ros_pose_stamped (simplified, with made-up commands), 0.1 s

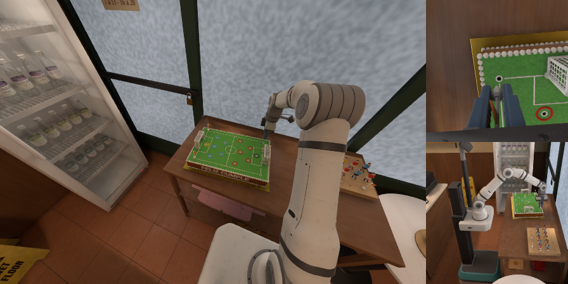R 655 128 111, 0 0 -100, -100 -10 0, 13. Base. Camera -2 181 679, 64 26 -73, 38 -92 0
pose: {position: {x: 0.6546, y: 0.1277, z: 0.1107}, orientation: {x: -0.741, y: 0.671, z: -0.001, w: 0.001}}
gripper: {position: 0.0131}
base: {forward: 0.0000, left: 0.0000, turn_left: 0.000}

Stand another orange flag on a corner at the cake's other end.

pose: {position: {x: 0.6545, y: 0.1277, z: 0.1056}, orientation: {x: -0.741, y: 0.672, z: -0.001, w: 0.002}}
gripper: {position: 0.0102}
